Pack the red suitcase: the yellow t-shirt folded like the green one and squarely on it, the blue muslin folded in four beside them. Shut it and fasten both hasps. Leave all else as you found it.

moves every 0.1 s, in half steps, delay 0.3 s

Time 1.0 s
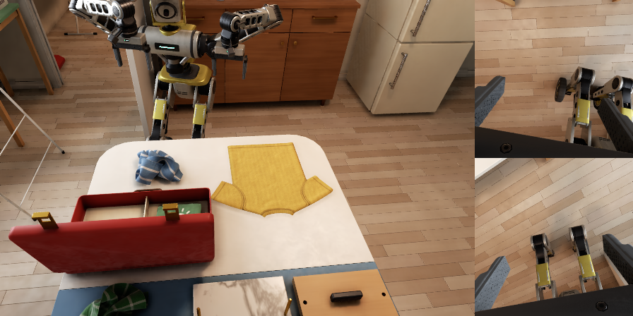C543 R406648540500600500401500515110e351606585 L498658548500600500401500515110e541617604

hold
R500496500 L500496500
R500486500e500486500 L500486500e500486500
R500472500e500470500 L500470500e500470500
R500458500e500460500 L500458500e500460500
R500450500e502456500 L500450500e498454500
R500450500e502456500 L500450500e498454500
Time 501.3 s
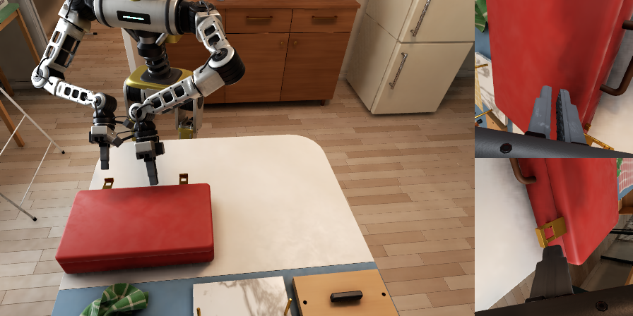C543 R403681430509564423508423437000e336647509 L445677411519579441500560580000e496600456

R508508492 L479522475514498492500
R508508494 L483526477512498492500
R506508494498500500500 L485524479510498494500
L492516490
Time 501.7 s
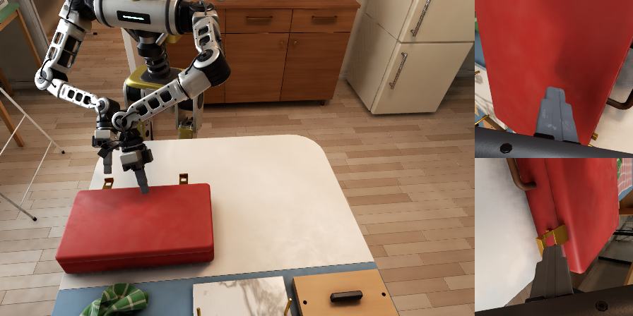C543 R405684428509562422508422438000e339648509 L440680405525584452502550587000e486602454

L498504496
hold
hold
L500502500
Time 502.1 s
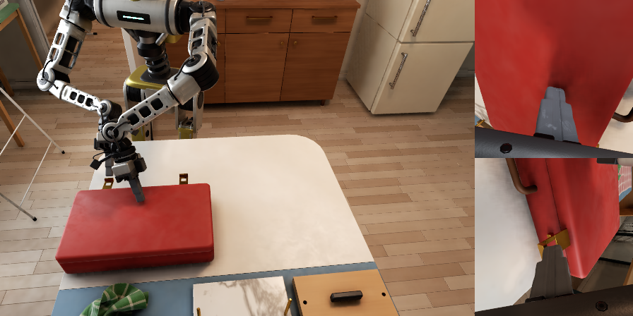C543 R406685428509561422508421439000e340648509 L438683402528585456502546589000e480604454

L500508500
L500512500
L500518500
L500520500
L500522500
L500524500
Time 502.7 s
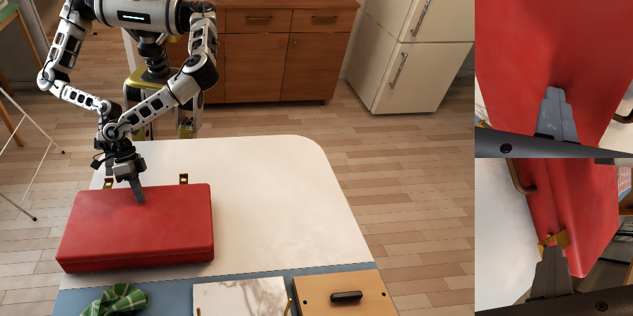C543 R406684428509561421508421439000e340648509 L438684402528585455502546589000e480605454

L500526500
L500528500
hold
hold
hold
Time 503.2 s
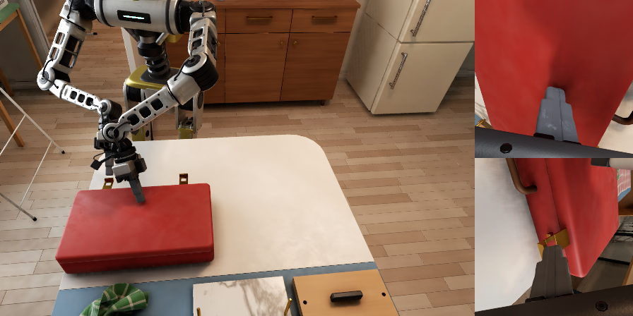C543 R406684428509561421508421439000e340648509 L438684402529584454502547588000e480605454

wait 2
R500510492502500498500
R500516490
R500518492502500498500
R500518496
R500522496
R500524496
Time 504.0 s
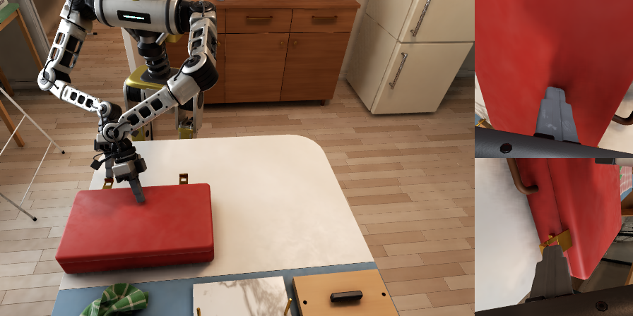C543 R406686427509562422507421439000e340649509 L438684402529584454502547588000e480605454

R500526494
R500526494
R500526492
R500526490
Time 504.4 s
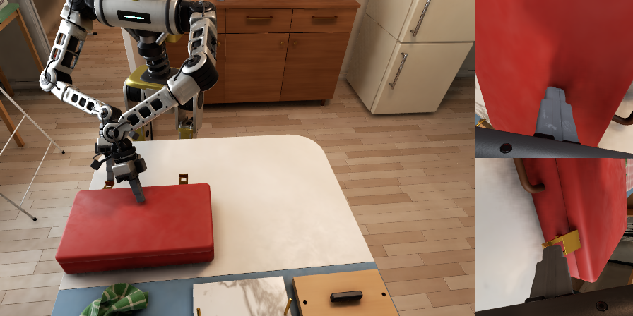C543 R406691427509562422507421439000e341650509 L438684402529584454502547588000e480605454

R500526488
R500524488
R500522486
R500518486
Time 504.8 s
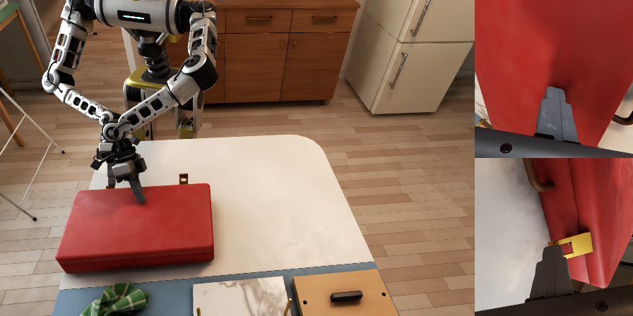C543 R406695425509562422507421439000e343651510 L438684402529584454502547588000e480605454

R500516488
R500514488
hold
hold
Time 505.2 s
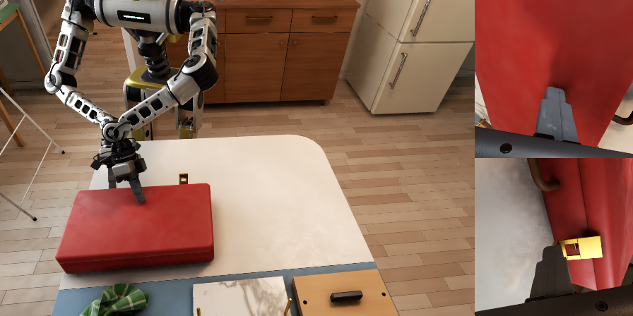C543 R406699423509562422507421439000e345651509 L438684402529584454502547588000e480605454

hold
R500508494
R498510492
R498512490
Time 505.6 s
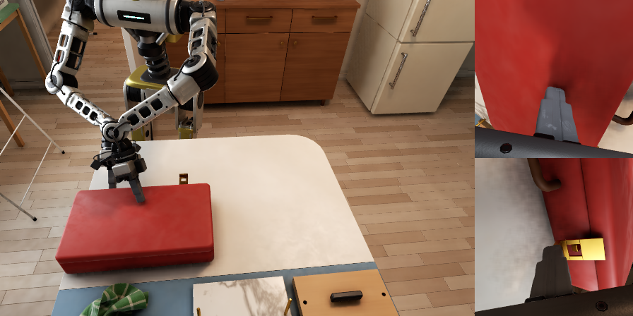C543 R406699423509562422507421439000e346651509 L438684402529584454502547588000e480605454

R498512488
R500510488502500502500
R500510490
R500508490
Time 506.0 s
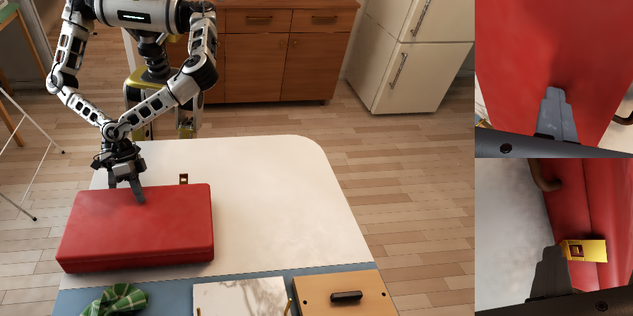C543 R406700421510561422507421439000e347651508 L438684402529584454502547588000e480605454

R500508488
R500504486
R500504488
R500504486
